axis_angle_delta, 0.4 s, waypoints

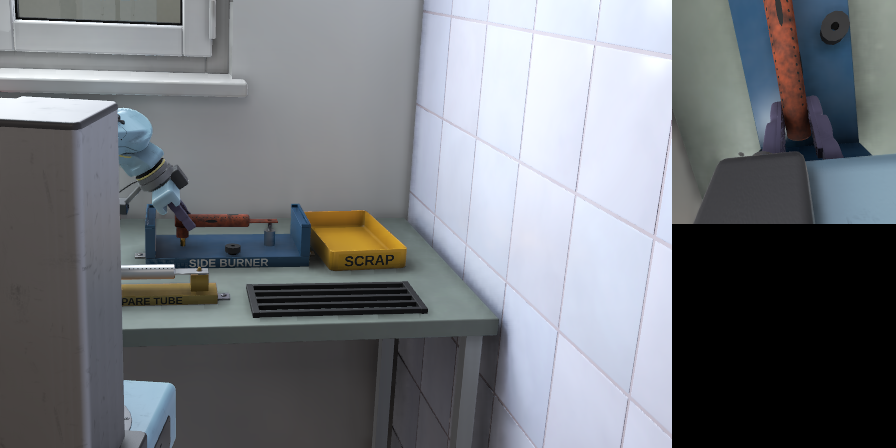R 803 0 71, 19 -55 -81, -97 -22 -7, 23. Base. Camera -752 -306 527, 96 2 -28, 3 -100 5

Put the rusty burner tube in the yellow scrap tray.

position: -0.7 -1.1 5.5; rotation: 0.07 0.13 0.99 8.2; gripper: 1.3
base: 0.0 0.0 0.0
